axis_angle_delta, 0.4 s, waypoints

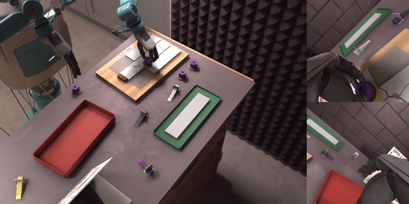R 508 -27 250, 0 0 -100, 100 0 0, 96, tips 15 -12 123, 21 106 124, 4 106 125. L 546 318 66, -1 0 -100, -99 -15 1, 20, tips 14 -28 124, 24 -63 125, 6 -63 124. Base. Camera 1371 -375 1130, -47 40 -79, 69 73 -3

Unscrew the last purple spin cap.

right position: 0.1 0.0 -0.1; rotation: 0.17 0.97 0.15 0.1
left position: 0.2 0.1 -0.1; rotation: 0.01 -0.01 1.00 48.9; gripper: 0.5; thumb: 0.3 -2.0 -0.6; index: -0.2 0.9 -0.3; middle: 0.0 0.7 -0.3
base: 0.0 0.0 0.0
